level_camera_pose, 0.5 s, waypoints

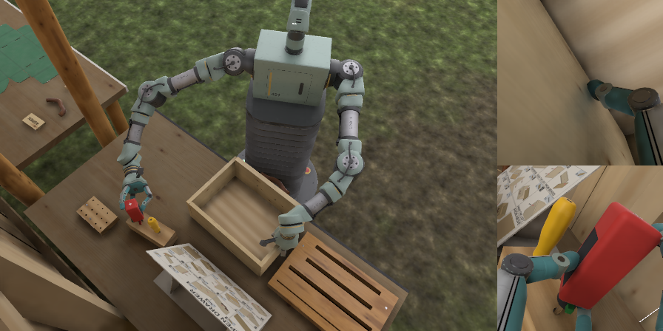R -382 1221 543, 32 0 -95, -95 1 -32, 83, tips 0 -8 141, 62 45 147, -52 37 151. L 160 1332 442, -1 100 0, -75 -1 67, 7, tips 0 16 146, 4 -8 143, -5 -8 142. Base. Camera 2141, 2 86 52, 100 -2 0
R405805386532500405405501468083t500500500i500500500m500500500 L540833361499600500425499567007t500500500i500500500m500500500 B500500500

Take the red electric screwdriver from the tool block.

R404801386532500405405500468068t500532468i478471505m526473499 L539834361500600500425500566047t500459467i466526456m534526457
